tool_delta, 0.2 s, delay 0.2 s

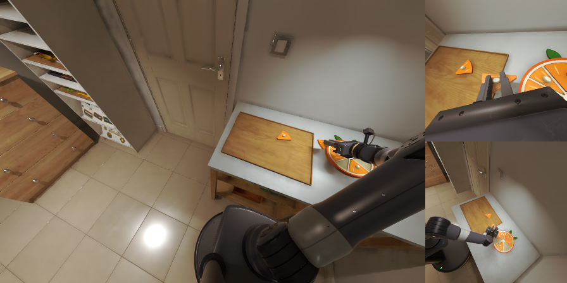R 601 598 424, -16 62 77, 99 7 15, 19. Base. Camera 700, 0 81 58, 100 0 0

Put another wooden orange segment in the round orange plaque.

R444573454531492467481 B500500500
